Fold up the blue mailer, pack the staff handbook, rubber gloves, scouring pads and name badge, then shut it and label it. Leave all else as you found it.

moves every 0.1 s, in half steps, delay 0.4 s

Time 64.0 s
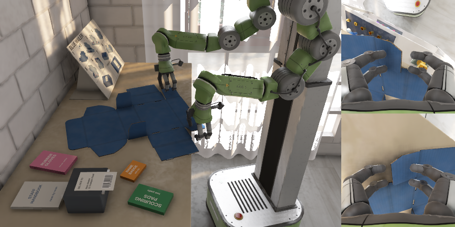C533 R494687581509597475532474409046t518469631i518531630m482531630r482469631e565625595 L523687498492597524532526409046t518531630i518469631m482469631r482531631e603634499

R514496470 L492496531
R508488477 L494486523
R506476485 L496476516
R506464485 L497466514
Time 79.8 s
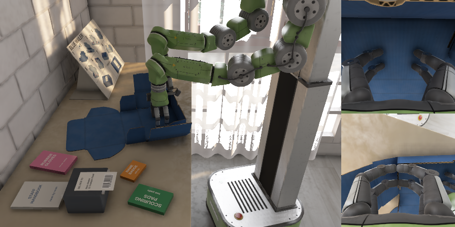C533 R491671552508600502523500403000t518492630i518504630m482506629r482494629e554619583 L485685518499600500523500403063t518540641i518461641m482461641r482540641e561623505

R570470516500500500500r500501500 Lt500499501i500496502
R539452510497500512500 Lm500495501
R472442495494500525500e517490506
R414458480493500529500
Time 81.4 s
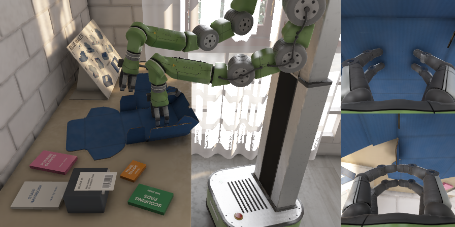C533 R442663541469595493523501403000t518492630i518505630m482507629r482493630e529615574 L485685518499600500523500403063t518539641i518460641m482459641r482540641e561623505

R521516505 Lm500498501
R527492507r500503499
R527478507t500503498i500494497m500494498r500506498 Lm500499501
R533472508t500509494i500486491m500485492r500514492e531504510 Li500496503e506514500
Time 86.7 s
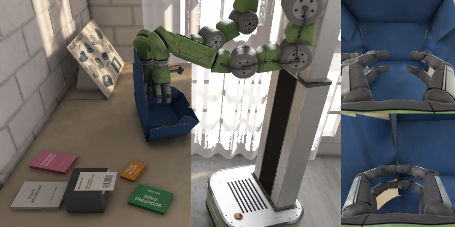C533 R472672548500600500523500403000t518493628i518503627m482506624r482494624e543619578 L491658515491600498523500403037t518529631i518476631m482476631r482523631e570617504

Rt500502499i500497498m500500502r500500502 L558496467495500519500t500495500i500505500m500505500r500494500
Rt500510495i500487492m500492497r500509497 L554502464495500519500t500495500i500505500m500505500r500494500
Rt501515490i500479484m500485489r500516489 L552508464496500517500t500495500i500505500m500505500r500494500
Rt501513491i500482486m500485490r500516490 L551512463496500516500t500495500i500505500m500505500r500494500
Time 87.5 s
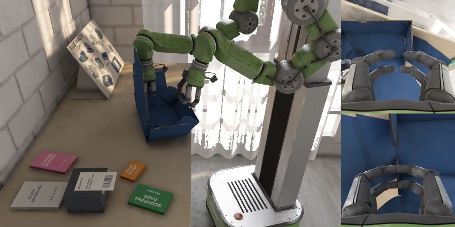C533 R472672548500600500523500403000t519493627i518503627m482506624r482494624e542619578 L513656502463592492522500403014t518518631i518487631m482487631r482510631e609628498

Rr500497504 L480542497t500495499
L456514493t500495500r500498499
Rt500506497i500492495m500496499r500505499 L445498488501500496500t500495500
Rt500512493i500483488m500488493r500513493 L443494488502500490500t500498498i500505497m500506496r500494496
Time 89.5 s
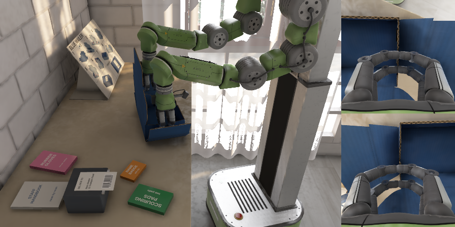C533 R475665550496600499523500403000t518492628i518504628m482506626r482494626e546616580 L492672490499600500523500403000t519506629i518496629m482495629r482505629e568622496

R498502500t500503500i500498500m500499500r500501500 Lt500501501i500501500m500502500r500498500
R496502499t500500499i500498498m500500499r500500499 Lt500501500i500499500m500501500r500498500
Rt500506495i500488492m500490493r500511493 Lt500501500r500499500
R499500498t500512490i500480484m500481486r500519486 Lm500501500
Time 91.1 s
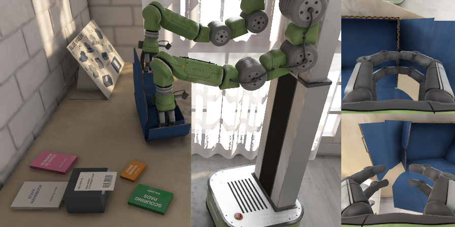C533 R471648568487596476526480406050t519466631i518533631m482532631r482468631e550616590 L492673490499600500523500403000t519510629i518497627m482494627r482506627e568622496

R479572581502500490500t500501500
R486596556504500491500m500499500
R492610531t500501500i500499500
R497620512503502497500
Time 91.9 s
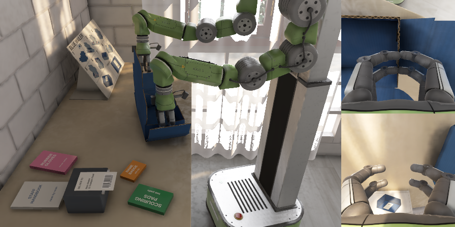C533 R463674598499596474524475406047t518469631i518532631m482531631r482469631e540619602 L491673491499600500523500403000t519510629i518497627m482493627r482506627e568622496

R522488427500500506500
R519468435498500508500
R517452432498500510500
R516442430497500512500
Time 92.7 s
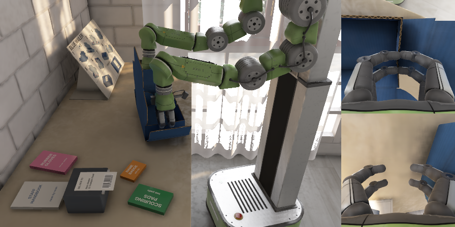C533 R471673569491596474525477406046t518469631i518531631m482530631r482469631e552625592 L491673490499600500523500403000t519509630i518497627m482493627r482507627e568621496

R515504442492498506500i500501500m500501500 Lm500506499
R516522446496498507500 Li500503501m500506499r500494501
R513528448499498510500i500509502m500506501 Lt500494499r500494501
R513530450500500515500i500510503m500507501 L506526500t500494498i500503501m500507498r500493500
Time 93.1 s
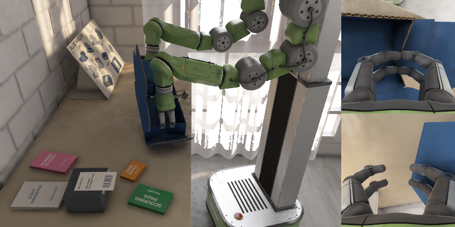C533 R474664555487594470527474407041t518469631i518526629m482528630r482469631e555624589 L492672490499600499523500403000t519510630i518498626m482493628r482506626e568621496

R510532459503502519500i500511504m500508502 Li500504501m500508497
R507534473508504525500i500511503m500508501 Lt500494498r500492500
R504524493508504525500i500501500m500502500 Lt500494497i500505497m500509495r500493497
R505510503i500497499m500499500 Li500506496m500510494r500492496
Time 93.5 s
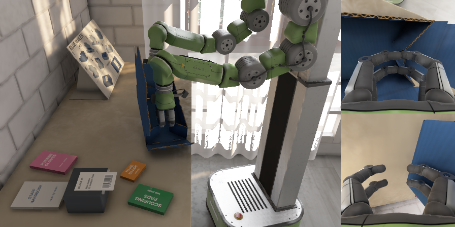C533 R476668547482592465529471409041t518469631i518526629m482527630r482469631e559628589 L491672490499600499523499403000t519510630i518498628m482493630r482505627e568621496

Ri500496499m500497500 Lt500493496i500507496m500511494r500491495
Lt500493495i500508495m500512493r500490494
Lt500492495i500509495m500513493r500489494
Lt500494496i500507496m500511494r500491495
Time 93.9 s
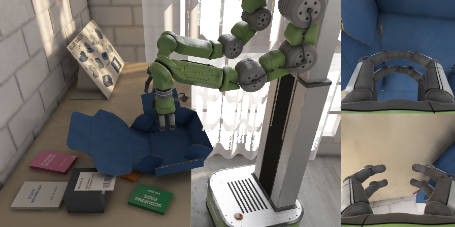C533 R476673543469590469531479407049t518469631i518534631m482533631r482469631e567632590 L492675490500600500523500403000t519508631i518497629m482493631r482504630e569622496

R500502498501502502500t500501500i500498500r500502500 Lt500498498i500501499m500505497r500497498
R504516501507506512500t500503500i500495500m500494500r500505500 Lt500499498m500504497r500498498
R506534501514510524500t500503500i500495500r500505500
R506540501517512529500t500505500i500495500m500494500r500505500 Lm500504497
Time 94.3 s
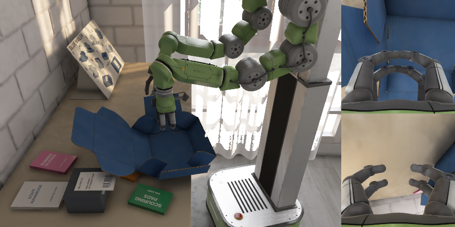C533 R476673544468590469531479407046t518469631i518532631m482531631r482469631e567632590 L492675490500600500523500403000t519508631i518497630m482494632r482505630e569622496

R503536503516512527500t500505500i500495500m500494500r500505500
R501526502512508519500i500495500m500494500r500505500 Lr500498499
R501520502507506512500t500503500i500495500m500494500r500505500 Li500501500
R501510504t500503500i500495500m500494500r500505500 Lm500503498
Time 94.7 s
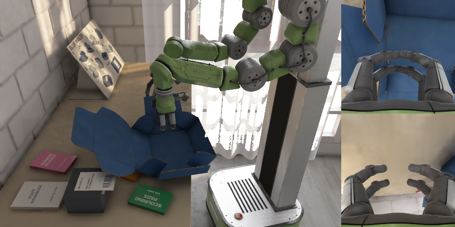C533 R476679544455587479527491404038t518472631i518527631m482525631r482474631e573635591 L492675490500600500523500403000t519509631i518496629m482493631r482506630e569622496

R502504507t500503500i500495500m500494500r500505500
R500498508t500503500i500495500m500494500r500505500
R500496508t500504500i500495500m500494500r500505500
R500494506t500504500i500495500m500495500r500505500
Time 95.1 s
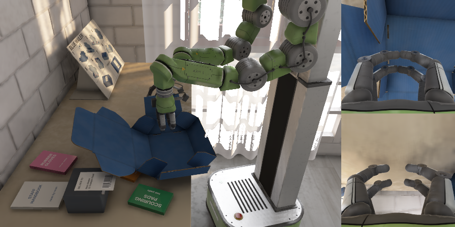C533 R476683545446583487523500403026t518478631i518520631m482518631r482480631e576637593 L492675490500600500523500403000t519509631i518496629m482493631r482506630e569622496

R500496506t500505500i500495500r500505500 Lr500498499
R500496506t500505500i500495500r500505500
R500496508t500505500
R500496506t500505500
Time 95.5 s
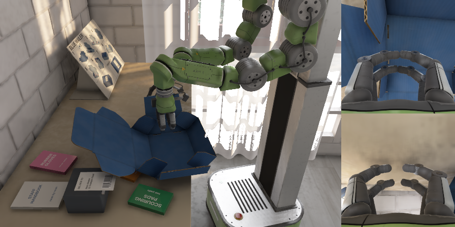C533 R476683546446583487523499403017t518482631i518515631m482512631r482485631e577637593 L492675490500600500523500403000t519509631i518496629m482493631r482506630e569622496

R500496506t500501499i500497499m500497499r500503499
Rt500503497i500494496m500494496r500506496 Lm500502498
R502500500502500500500t500501500i500501500m500501500r500499500 Lt500499499r500499499
R502500500i500502501m500502501r500498501
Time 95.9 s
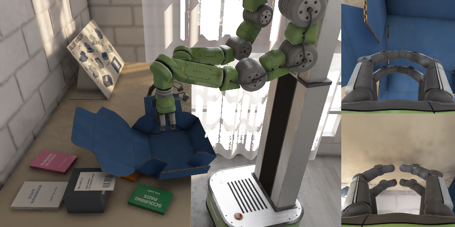C533 R475682548446583486523499403005t518489631i518510631m482510631r482490631e577636593 L492675490500600500523500403000t519509631i518496629m482493631r482506630e569622496

Lm500503498
hold
Rm500501500
hold
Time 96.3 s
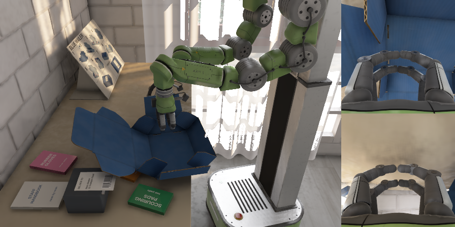C533 R475682548445583487523500403003t518490630i518509630m482509630r482491630e577636593 L492675490500600500523500403000t519509631i518496629m482493631r482506630e569622496

R504498501
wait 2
Lt500498499r500498499
hold
R502504500t500495500i500505500m500505500r500494500 Lt500500499i500499500m500501499r500501500
R502514500t500492500i500509500m500508500r500491500 Lt500508500i500489501m500490500r500511501
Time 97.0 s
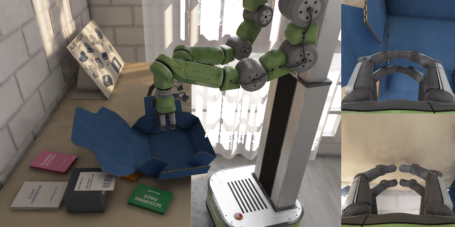C533 R476682548445583487523500403004t518490631i518509630m482510631r482491630e577636593 L492675490500600500523500403000t519509631i518496629m482493631r482506629e569622496

R502522500 L502492500t500518502i500477502m500478501r500523502
R502524500 L502476500t499521501i500474501m500475500r500525501
R502522500 L501448496502500507500
R504520501 L500412484507502520500m500492499r500508499
R504522501 L501394463514502528500t500502500i500497500e531488483
Ri500500502e500498500 L503396439517502531500e525494473
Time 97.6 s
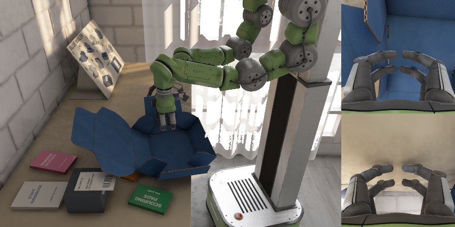C533 R476685548446583487523500403019t518482631i518517630m482517631r482483630e577637593 L492674490500600500523500403024t519522632i518482631m482480631r482521631e569622496

Rt500500503i500501503 L507422415517502523500t500499499m500501500r500499500e513490464
L514462394515502508500
Rt500500503 L524492382513502497500
Rt500500503i500501503 L526502379510502492500i500501500m500501500r500499500
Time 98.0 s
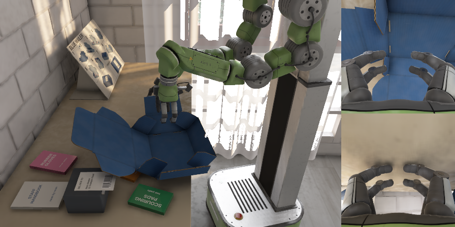C533 R475686548445582487523500403019t518482629i518518629m482518631r482482630e577637593 L492656486484599506521510403048t518532632i518468631m482468631r482533630e574619493

Ri500501504 L524514382508502492500
Rt500500504i500502504 L520544398504500491500
Ri500502504 L515574417502500490500
Rt500499504 L510596443500500492500
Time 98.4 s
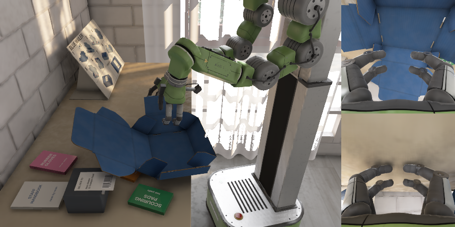C533 R475686548445583487523500403019t518482629i518517629m482518631r482482630e577636593 L496648463479596517519522404047t518531631i518468631m482468631r482532630e573615483

Ri500503504 L504610468500500494500
L501620490
L495602519497498497500
Ri500504504 L486562563496498499500
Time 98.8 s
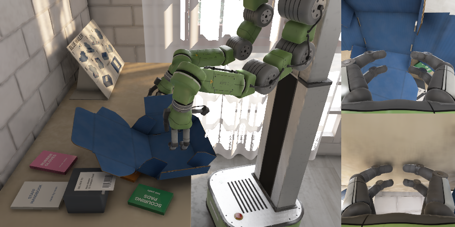C533 R475686548445583487523500403018t518482630i518517630m482518631r482482630e577636593 L501662442486596523520525405046t518531630i518469631m482469631r482531630e569617474

L482524588
L485502585497500503500
Ri500505505 L488488573499500506500
L487470567500500508500
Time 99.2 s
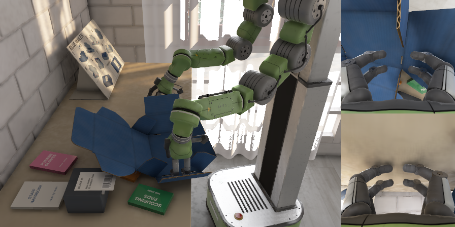C533 R475686548445583487523501403018t518482630i518517630m482518631r482482630e577636593 L500681443489597523521525405046t518531630i518469631m482469631r482531630e570625476

L485452568499500510500e519506530
Rt501498504i500505505 L484442570497500512500
Ri500506505 L481442574499500510500
L481450574
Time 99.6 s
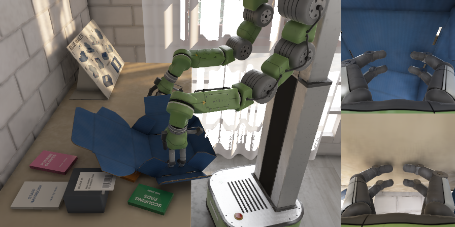C533 R475686548445583487523500403018t518483630i518517630m482518631r482482630e577636593 L497680460485597521520523405046t518531630i518469631m482469631r482531630e574627484

Rt500497504 L482466570501502502500
Ri500506504 L484488564505502505500
Ri500507504 L486504556506502510500
L488512547503502511500
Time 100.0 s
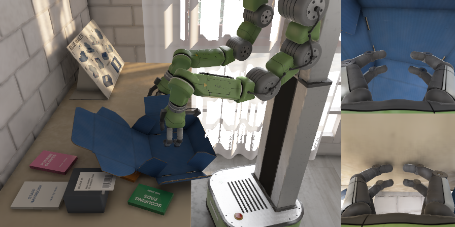C533 R475686548445583487523500403018t519483631i518517631m482518631r482482630e577637593 L493667477478596519519523405046t518531630i518469631m482469631r482531630e577627490

Rt500496504 L490518539501500511500
L492522531499500514500
L494524525493500519500
Ri500508504 L496528516487498519500
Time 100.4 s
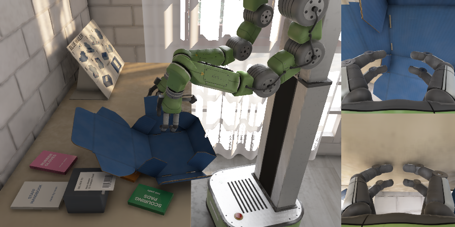C533 R475686548445583487523500403018t519483631i518517630m482518631r482482630e577637593 L490667489473594521516526405046t518531630i518469631m482469631r482531630e579628493

Rt500495504 L499526506487496517500
L500514502
Ri500508505
hold
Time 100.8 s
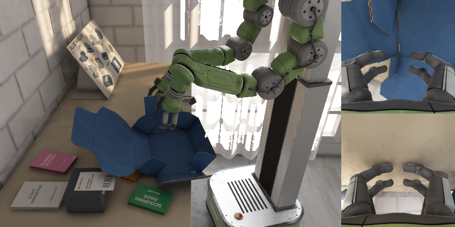C533 R475686548445583487523500403018t519483630i518517630m482518631r482482630e577637593 L489671494462591516514523404046t518531630i518469631m482469631r482531630e586633496

hold
Ri500509505
Rt500494504
hold
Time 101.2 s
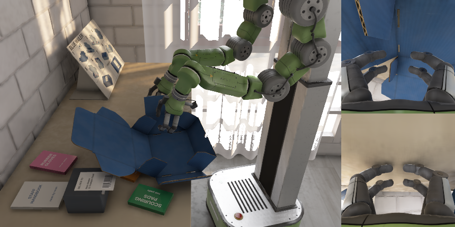C533 R475686548445583487523500403018t519483630i518517630m482518631r482482630e577637593 L489673494458590513514521403046t518531630i518469631m482469631r482531630e589634497

hold
Rt500494505i500510505 L498520501487494509500t500496500i500505500m500505500r500495500
L498538501475490516500
L502544500471488517500t500495500i500505500m500505500r500495500
Ri500511506 L502538499473488516500t500495500i500505500m500505500r500495500
L502528499481490512500i500505500m500505500r500495500
L500520498488494507500i500505500m500505500r500495500
L499512496t500498500i500505500m500505500r500495500
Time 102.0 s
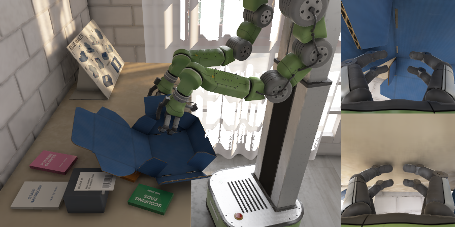C533 R475686548445583487523500403018t518482630i518517630m482518631r482482630e577637593 L489678494451587501517511402039t518528630i518473631m482473631r482527630e595637498

L500506494498498501500t500497500i500505500m500505500r500495500
Ri500512506 L500502492t500497500i500505500m500505500r500495500
Rt500493505 L502498492t500496500i500505500m500505500r500495500
L501496494t500496500i500505500m500505500r500495500
